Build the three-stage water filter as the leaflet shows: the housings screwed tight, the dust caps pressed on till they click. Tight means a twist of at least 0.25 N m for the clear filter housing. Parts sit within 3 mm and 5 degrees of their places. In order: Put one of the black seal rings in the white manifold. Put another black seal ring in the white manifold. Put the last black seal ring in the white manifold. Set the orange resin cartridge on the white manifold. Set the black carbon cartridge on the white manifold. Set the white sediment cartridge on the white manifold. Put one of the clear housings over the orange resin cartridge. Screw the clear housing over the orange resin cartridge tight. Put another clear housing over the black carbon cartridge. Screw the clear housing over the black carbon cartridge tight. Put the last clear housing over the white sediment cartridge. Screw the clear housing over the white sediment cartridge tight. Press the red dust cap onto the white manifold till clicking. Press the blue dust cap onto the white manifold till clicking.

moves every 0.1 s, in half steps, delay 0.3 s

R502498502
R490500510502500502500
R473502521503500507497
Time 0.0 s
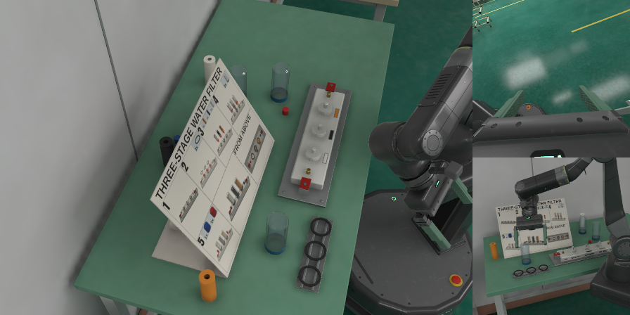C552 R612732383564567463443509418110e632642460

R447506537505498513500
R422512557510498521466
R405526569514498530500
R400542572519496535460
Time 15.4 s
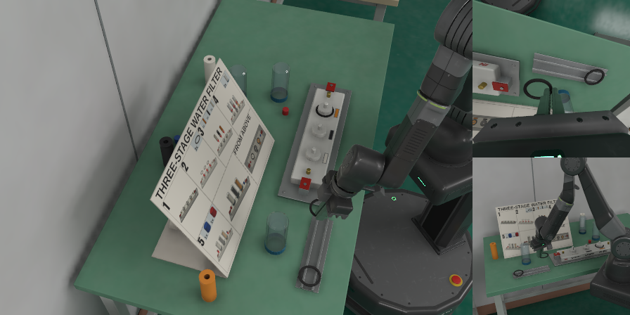C552 R553789430471596497509500400004e610651450

R518490596502470500500
R518494594502472500500
R518496594500472500500
R518498594500472500500
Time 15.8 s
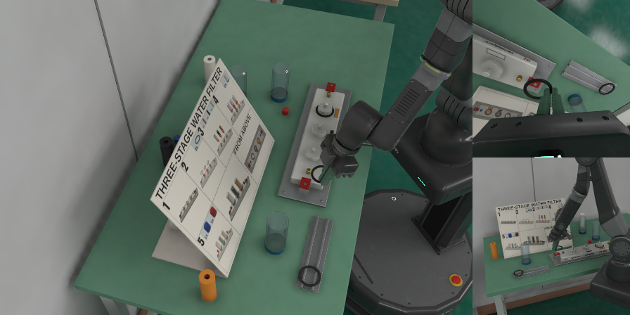C552 R557785452472595489533499406004e614646464

R519504600500470500500
R519508609500470502500
R521514611500472502500
R521522607500474502500
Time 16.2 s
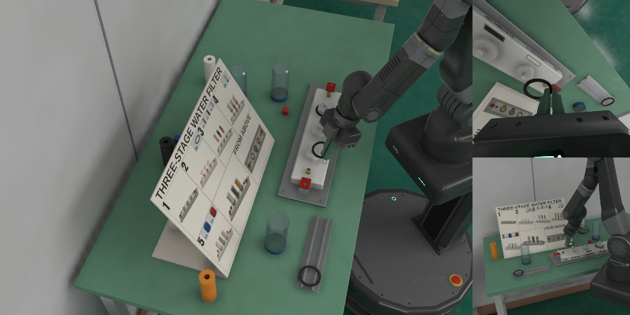C552 R561785475475595483554499416004e614644477

R516528585500480502500
R510530557500486500500
R506524528502492500500
hold
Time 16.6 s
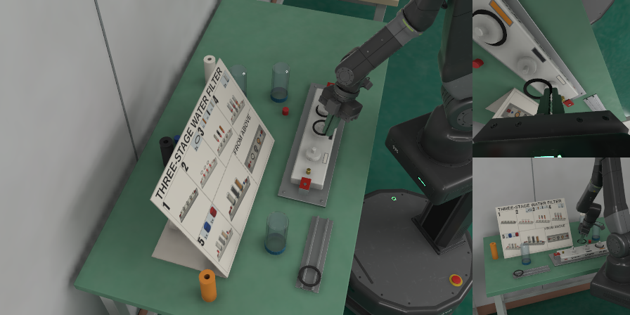C552 R565788496476594477568500426004e608647491

hold
hold
hold
hold
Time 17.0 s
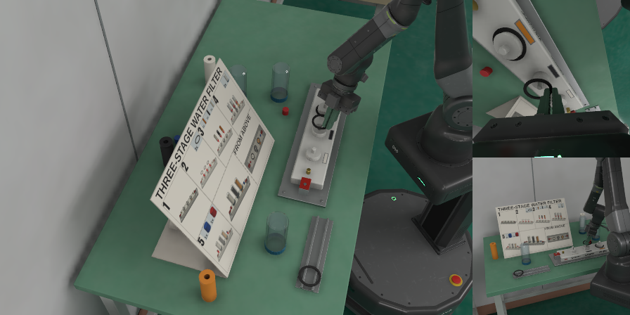C552 R566792501477595477571500430004e605649495

hold
R501500496
hold
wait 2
R498510498498500500500
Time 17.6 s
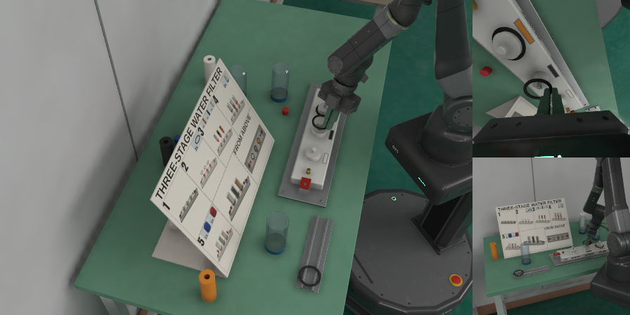C552 R566792501477595477571500430004e605649495

R497522495494500499500
R497524495
R498520498496500501500
R500516498
R500512500500500500510
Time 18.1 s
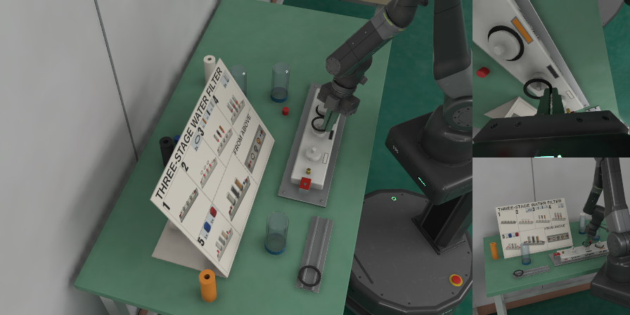C552 R565795500478594475571498430004e600651497

R500506498500500500508
hold
hold
hold
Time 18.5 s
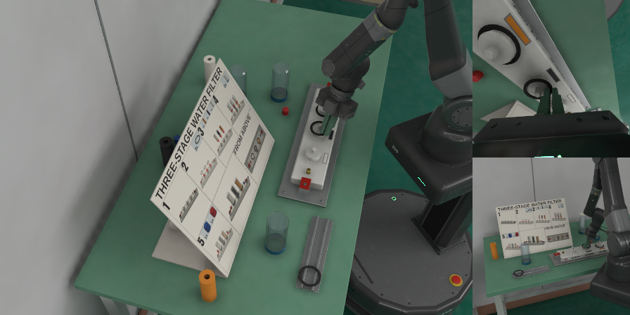C552 R565799500477594473571497430005e597653498

hold
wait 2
R502480498
R500460492
R493458456502506498500
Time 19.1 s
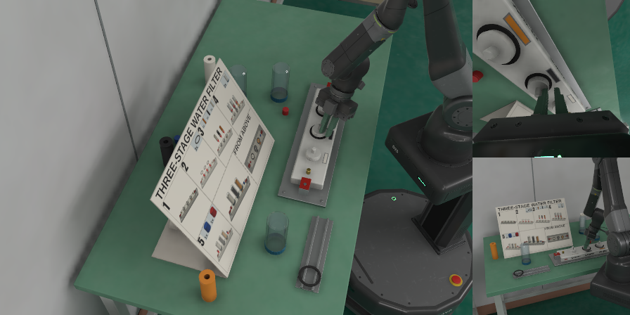C552 R565799500477594473571497430012e597653498

R487466417503516497500
R481476389503522497500
R479486383502526498503
R479492389502526498500
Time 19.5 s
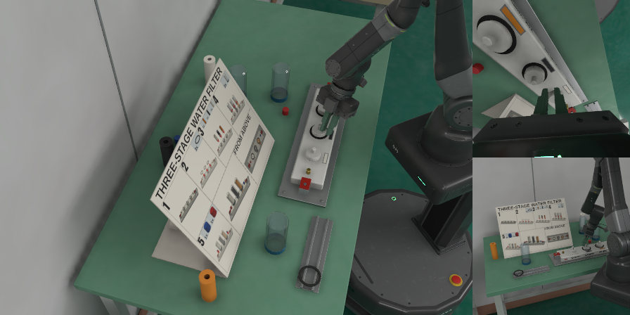C552 R563791491477594476567497426012e605648489

R483494400500526498500
R483496408500526500500
R484500415500524500500
R486502417500524500500
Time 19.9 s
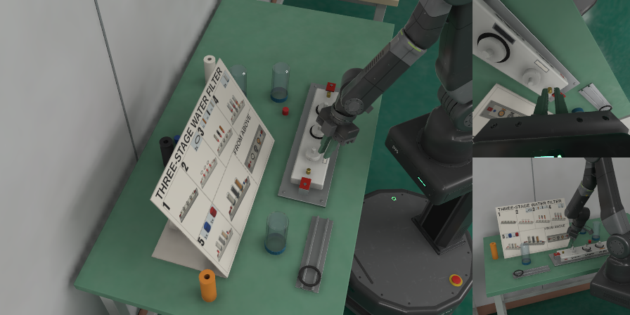C552 R559789468475595482552498415015e609647472

R487502419500524500500
R487502419500524500500
R487504421500524502500
R484506417500526502500
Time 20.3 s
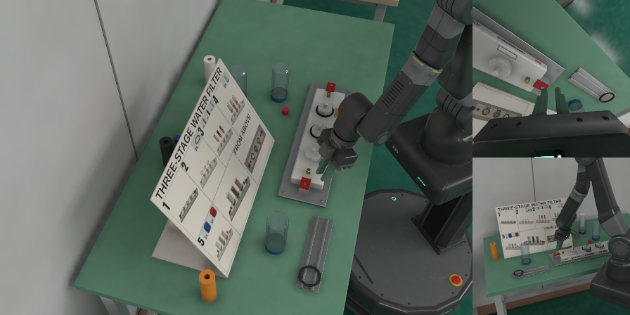C552 R556789450473595488537499407015e609649460

R481510402500528502500
R478514387500532502500
R477518382500532502500
R478524385500530502500
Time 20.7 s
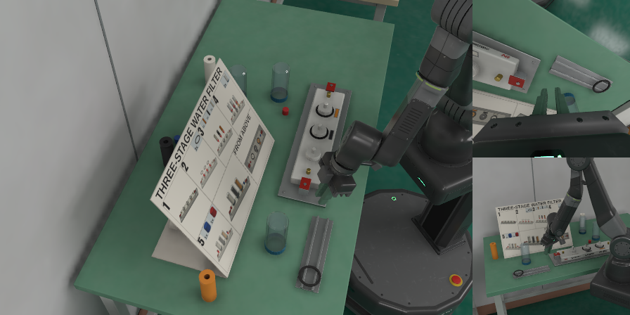C552 R552790430470595494519500402015e608653448

R481532389499526504500
R484536406499520504500
R489536438500514502500
R494530470500508502500
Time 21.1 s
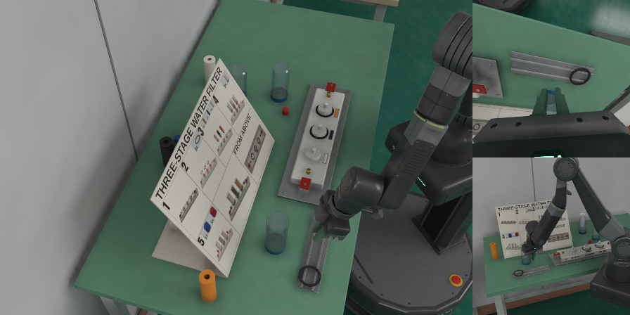C552 R548796405468595501496500400015e606662431

R498514491
R500502500
hold
hold
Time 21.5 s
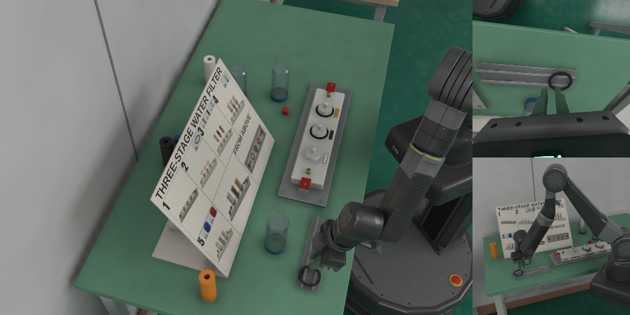C552 R546802396467594504489501401015e604669423

hold
hold
R501498504
R501498506
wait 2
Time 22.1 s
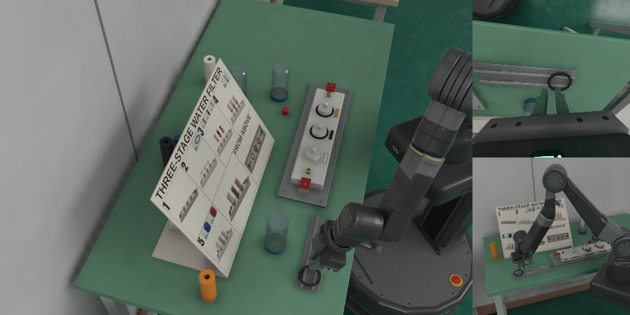C552 R546802396467594504490500401015e604669423

hold
R497518505
R490536508
R492538508
R497524505
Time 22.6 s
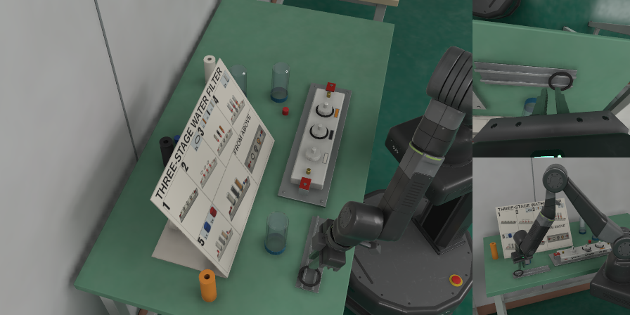C552 R546804397467594504489500401015e603670422

R502510502
hold
hold
R502500502498500500485
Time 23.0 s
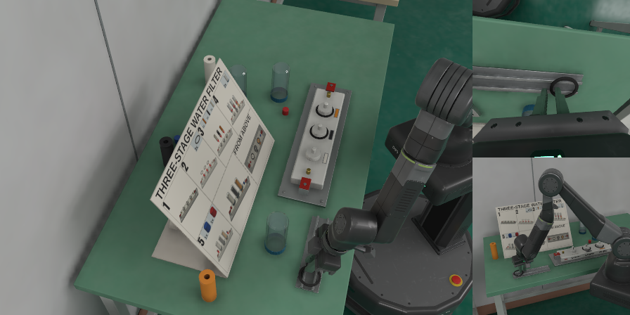C552 R545810397467594504490500401015e599674420

hold
R500498502500500500500
hold
R502498502
hold
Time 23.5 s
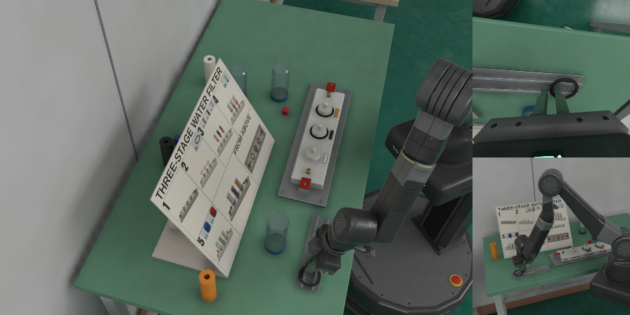C552 R545810397467594503490500401007e599674420

hold
hold
R501480504
R502458511500496500500
R504440540500490498500
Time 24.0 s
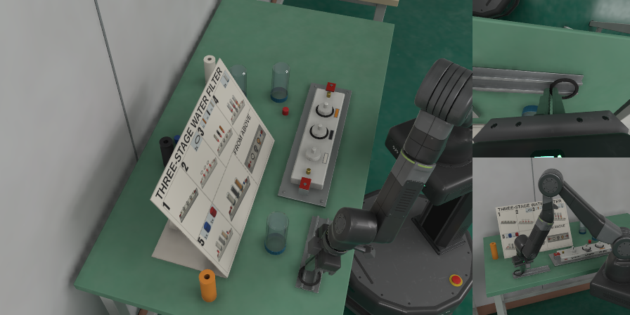C552 R545810397467594503490500401005e599674420

R504436573500484498500
R507442600500476498500
R508454612500472498500
R509466619500470498500
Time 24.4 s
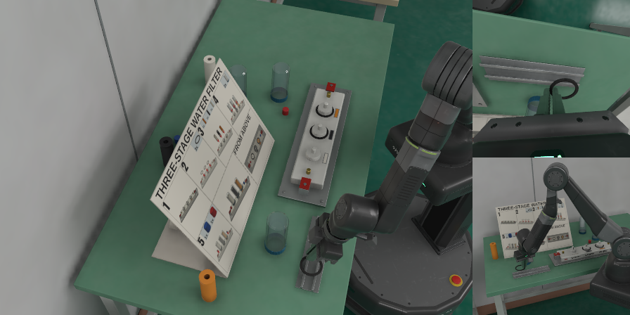C552 R545799405468595501497500400005e603665430

R509476619500470498500
R508482610500470498500
R508486602502470500500
R509490596502472500500
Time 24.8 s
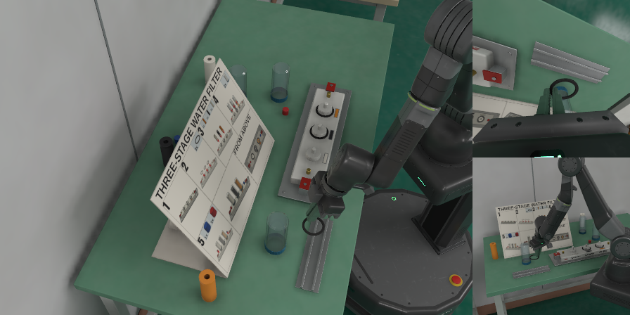C552 R546791430470595494518500402005e604655448

R508492596502474500500
R506494595500474500500
R507498598500474500500
R508500602500474500500
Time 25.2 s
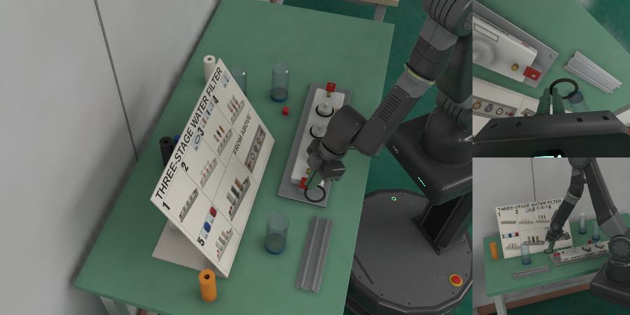C552 R548789451471595488538500408005e605650461

R509504606500474500500
R508510610500476502500
R506514593502480502500
R506516565502486500500
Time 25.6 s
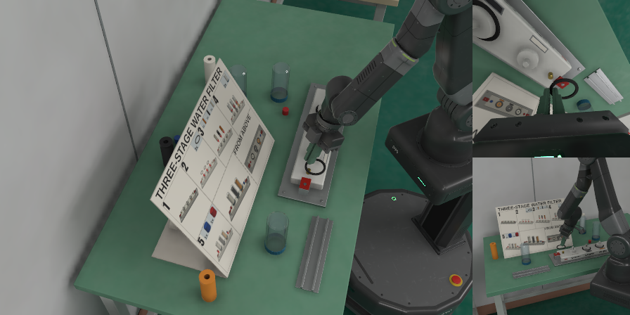C552 R549789473473595482555499417005e603649475

R503514533502492500500
R502506511
R502500500
hold
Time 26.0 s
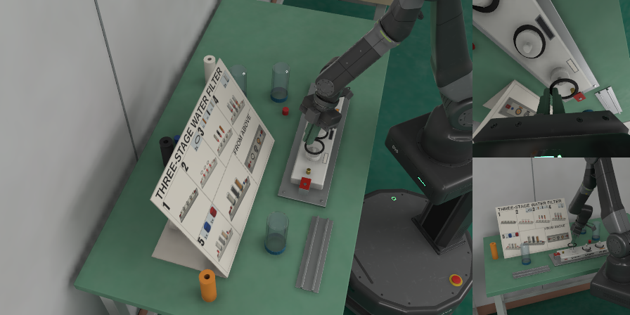C552 R550792488475594479564500423005e599651485

hold
hold
hold
R503500497
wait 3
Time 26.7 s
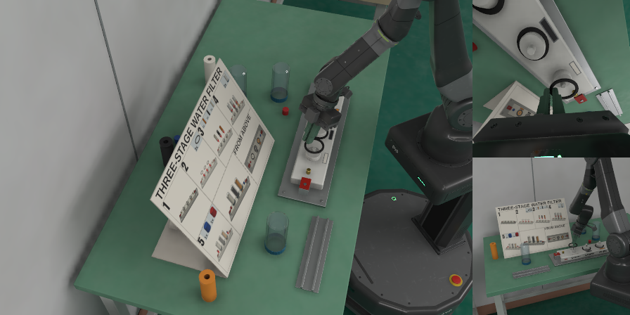C552 R550793488474594479564500423005e599651485

R502510498501500504500
R502520498503502507500
R502522500503502505500
R502518500
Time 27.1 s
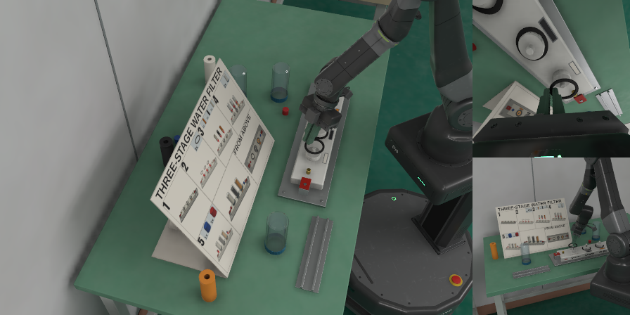C552 R550793488473594479564501423005e598651485

R502514498502500502500
R502510498502500502510
R502504498500500500507
hold
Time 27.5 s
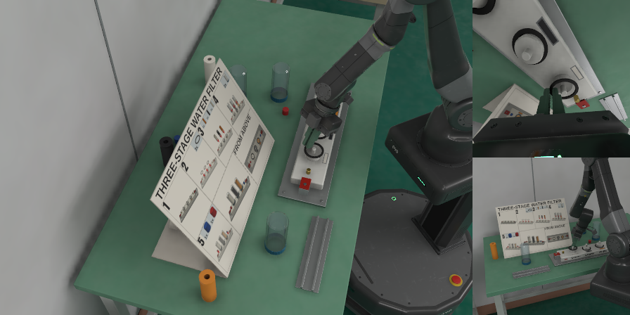C552 R550798488471594481563504423005e594654485

hold
R502500500
hold
hold
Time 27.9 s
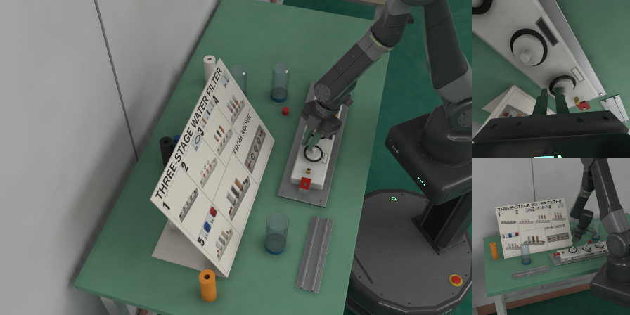C552 R550799488471594481563504422012e593654485

hold
R502480500
R499456496
R488432479500502502500
R477418456500504500504
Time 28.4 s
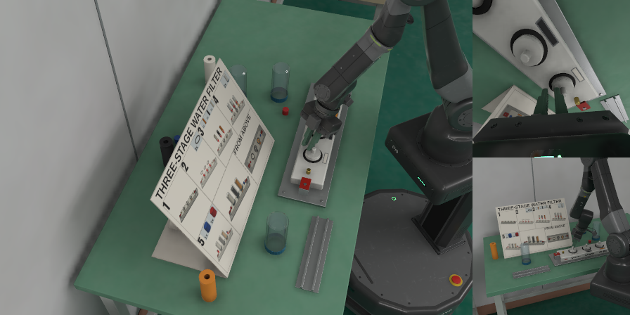C552 R550797488471594481563504423012e595653485

R460422432500506500500
R447436415500508500515
R440450403498510500500
R436458398498510500512
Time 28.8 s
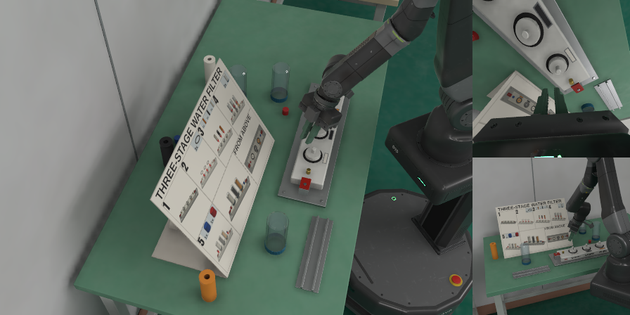C552 R545782479470594482561504421013e609646479

R435468396498510502500
R435474396498510502512
R435480396498510500500
R433484395498510500509
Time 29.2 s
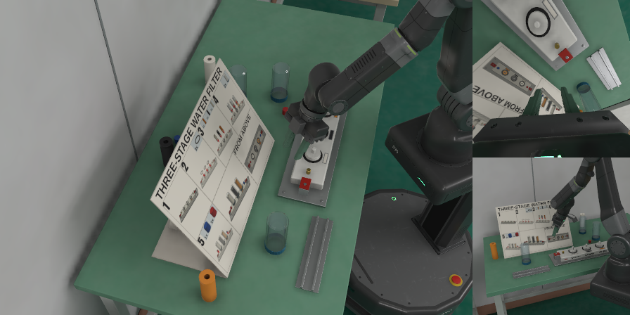C552 R532772458469594484555504417039e610647470

R433488393498510502500
R435492394496512501500
R435496396496512501500
R435500396498510502500
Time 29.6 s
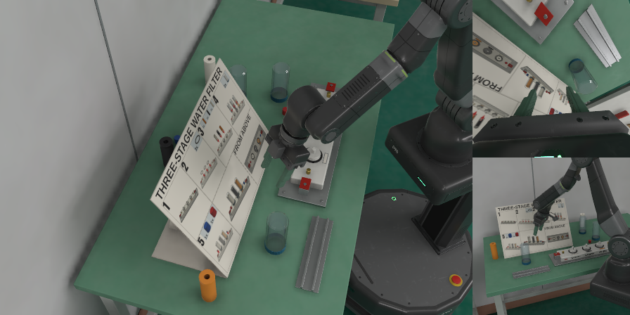C552 R516769432468594486548503412060e603652459

R435506396498508502500
R435510396498508502500
R435516396498510502500
R436520398498508502500
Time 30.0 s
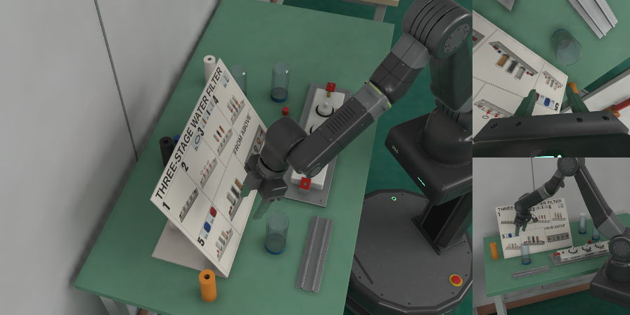C552 R503769412467594486542501409060e593661447

R440532403498506502500
R445540414498506502500
R464542441
R482536469498502500500
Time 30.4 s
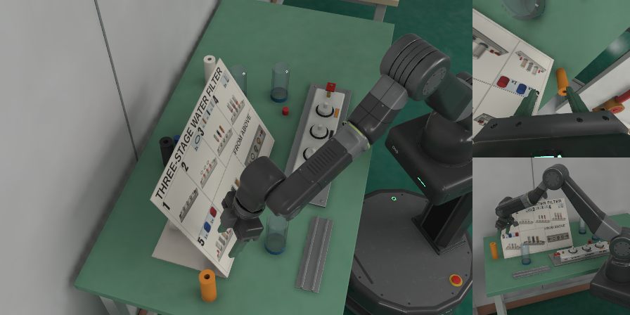C552 R489774389466593488536501407060e583677433

R494520490
hold
R500498502500500502500
hold
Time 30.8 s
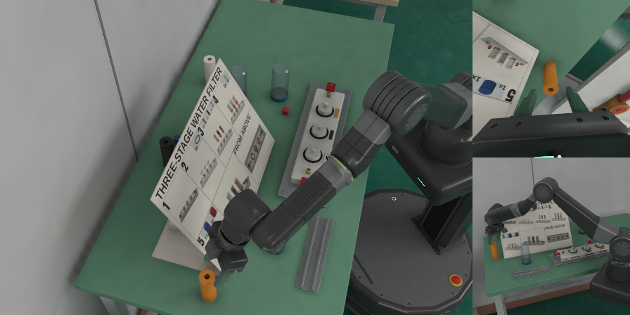C552 R484782380467593488534500406060e578688426

hold
hold
hold
R501498504
hold
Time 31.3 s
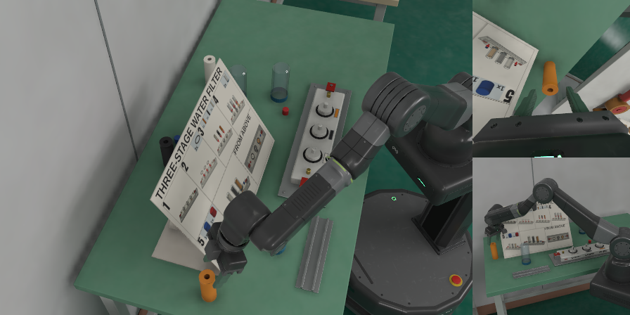C552 R484782380466593488534500406060e578688426

hold
R502498502
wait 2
R494512501
R484528499
R479546495
R482550496
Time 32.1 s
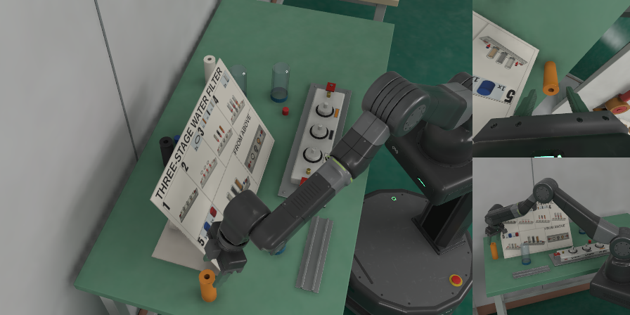C552 R483782381466593488534500406060e578689426

R490544498
R498532500
R502516502
R502504502
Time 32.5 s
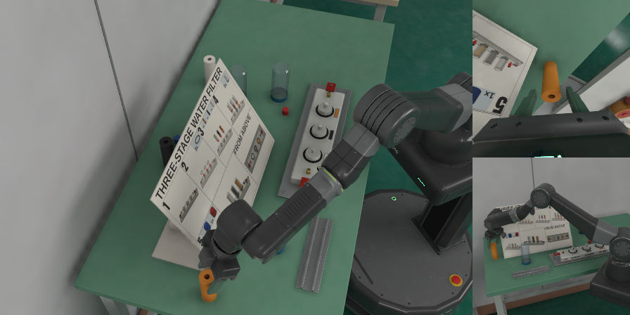C552 R479792380466593488534500406060e573697424

hold
R502498500500500500460
R502498500500500500460
R502498502500500500460
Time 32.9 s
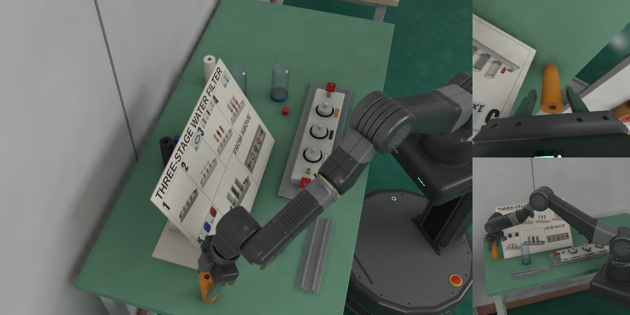C552 R479796380466593488534500406060e573698424

R502498502
hold
R502498500500500500460
hold
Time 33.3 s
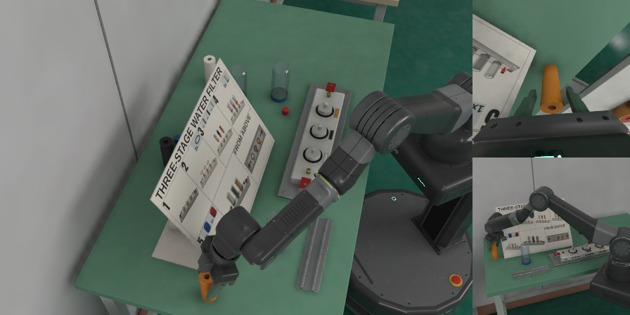C552 R479796380466593488534500406037e573699424

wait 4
R502476502
R501450504
R506414510498502500500
R512392519
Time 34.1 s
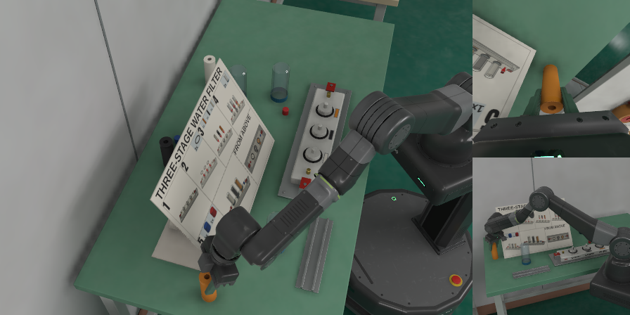C552 R479796379466593488534500406036e573698424

R521380535500502500500
R531392554
R546422578500504500500
R558454599
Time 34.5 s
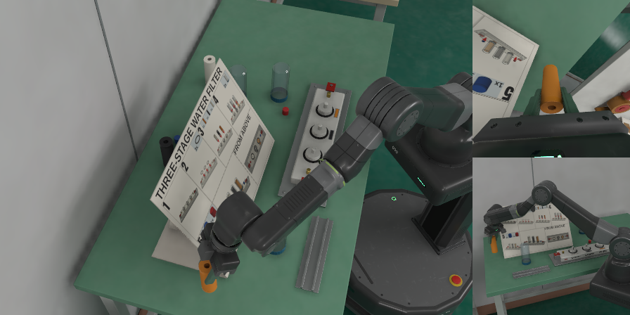C552 R481777382466593488533499406036e579685429

R566480609500504500500
R567494613
R570500612502504498500
R569498614
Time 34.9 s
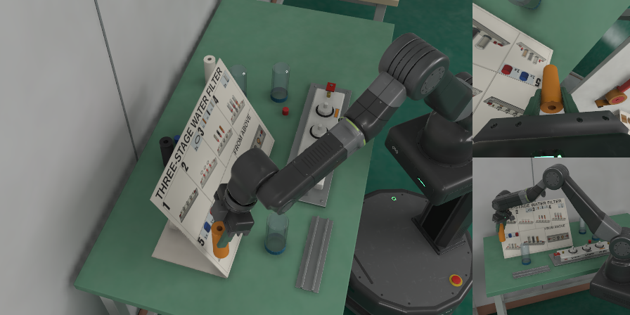C552 R491762399465593488531499405036e589666442

R570498612500504500500
R568498611500504500500
R568498611
R568498611500504498500
